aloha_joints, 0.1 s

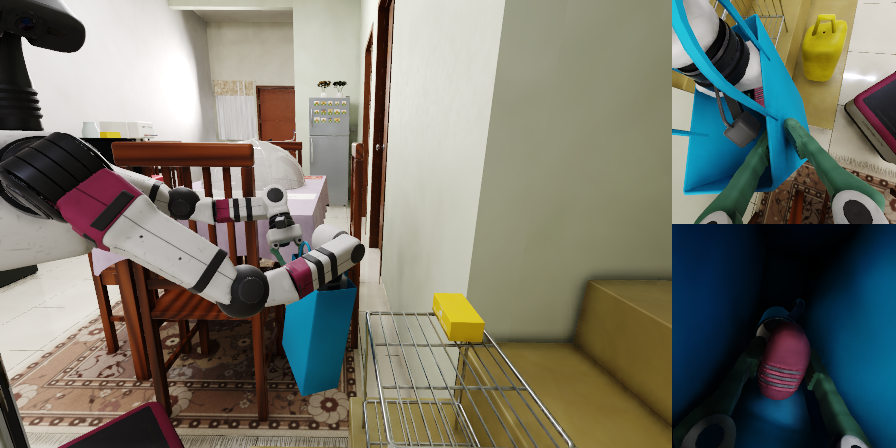R joints 35 27 64 -149 101 -67, 502 -266 238, -1 9 -100, 92 -39 -4, 45. L joints 65 -13 31 -143 82 -84, 488 -172 336, -12 -56 -82, -95 31 -8, 3. Torso joints 520. Camera 51 -762 663, 68 69 -26, 71 -70 1
[1.134, -0.229, 0.543, -2.498, 1.434, -1.473, 0.03, 0.618, 0.480, 1.125, -2.597, 1.770, -1.171, 0.45, 0.520]

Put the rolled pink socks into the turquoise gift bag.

[1.113, -0.226, 0.577, -2.483, 1.439, -1.474, 0.00, 0.598, 0.465, 1.110, -2.616, 1.727, -1.167, 0.43, 0.520]
